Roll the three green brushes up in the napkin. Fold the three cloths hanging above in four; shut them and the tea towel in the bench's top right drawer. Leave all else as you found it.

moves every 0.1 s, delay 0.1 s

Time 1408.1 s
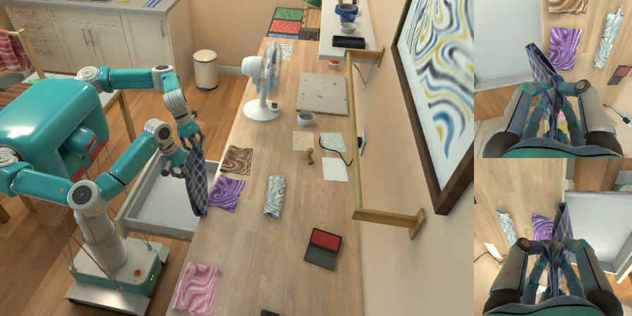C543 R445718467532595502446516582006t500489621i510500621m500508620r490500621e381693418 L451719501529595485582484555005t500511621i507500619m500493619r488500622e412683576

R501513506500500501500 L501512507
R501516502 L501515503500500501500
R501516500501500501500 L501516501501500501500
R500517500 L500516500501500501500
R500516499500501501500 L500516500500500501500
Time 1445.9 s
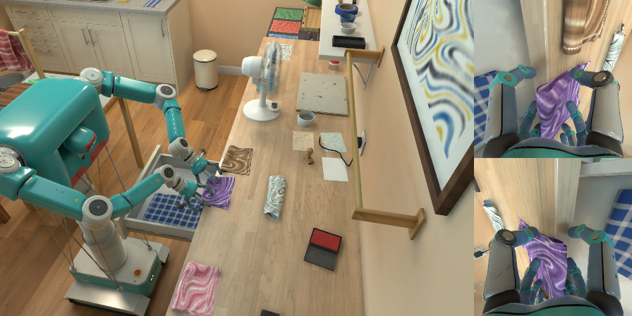C543 R458772478571570494461545580060t500463623i537500623m500537624r463500623e374723427 L464773510567570478567454558067t500540623i540500623m500460623r460500623e405716588

Rt500502500i498500500m500498500r502500500 Lt500497500i497500500m500503500r503500500
Rt500505499i493500498m500493498r507500498 Lt500496499i494500499m500506499r505500499
Rt500500501i501500500m500502500r499500500 Lt500490498i487500497m500513497r512500497
Lt500500501i501500501m500499501r499500501
Rt500501500i499500500m500499500r501500500 Lt500501501i501500501m500500501r499500501
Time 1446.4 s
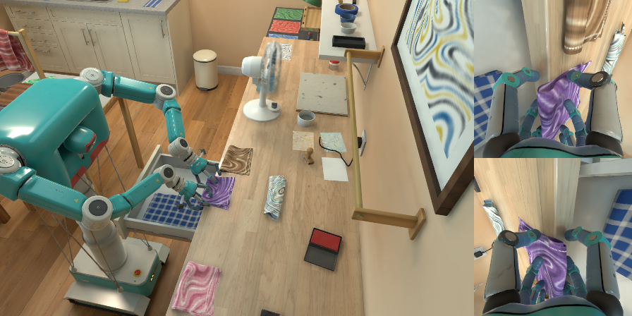C543 R458772478571570494461545580050t500467623i531500622m500531622r469500622e374723427 L464773510567570478567454558052t500534622i532500622m500468622r468500622e405716588

Rt500506499i492500499m500492499r508500499 L498498501t500502501i505500502m500495502r496500502
R498499500t500502499i499500500m500500501r500500501 Lt500499500i498500500m500502500r502500500
Rt500506499i494500499m500494499r506500499 L498499501t500494499i491500498m500509498r509500498
Rt500500501i502500501m500502501r499500501 Lt500499500i498500500m500503500r502500500
Lt500494499i491500498m500509498r508500498
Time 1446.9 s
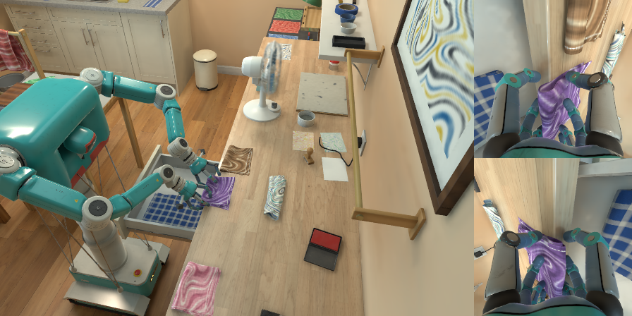C543 R457772478571570494461545580045t500470622i529500622m500529622r471500623e374724426 L463773510567570478567454558049t500532623i531500623m500470623r469500622e405716588

Rt500499501i502500501m500501501 L499498500t500498501i500500501m500499501r500500501
R499498501t500504499i495500499m500494499r505500499 Lt500498500i497500500m500503500r502500500
R498498501t500504500i497500500m500497500r503500500 L498498500t500494498i491500497m500509497r509500498
Rt500503499i497500499m500497499r504500499 Lt500488496i482500493m500518493r518500494
Rt500507498i491500497m500491497r510500497 L498499501t500487496i482500493m500518493r518500493
